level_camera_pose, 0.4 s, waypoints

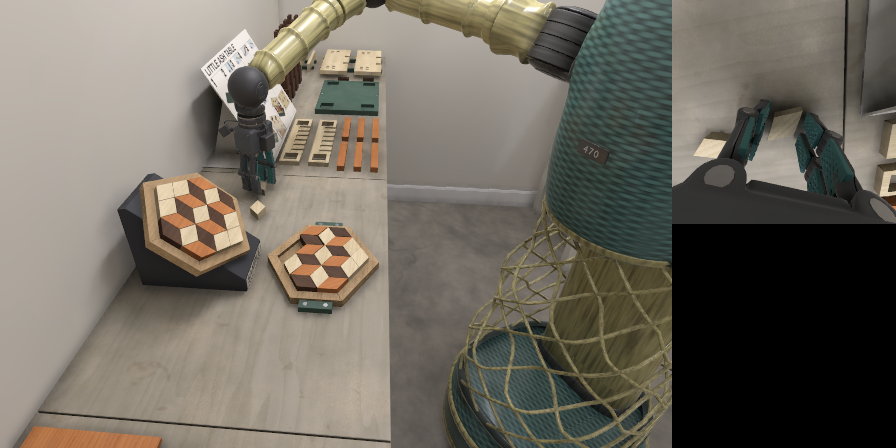R -187 554 958, 1 100 0, 51 0 86, 45. Base. Camera 584, 0 58 81, 100 0 0
R453639490501600500551500586045 B500500500

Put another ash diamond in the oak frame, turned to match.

R453639490501600500551500586029
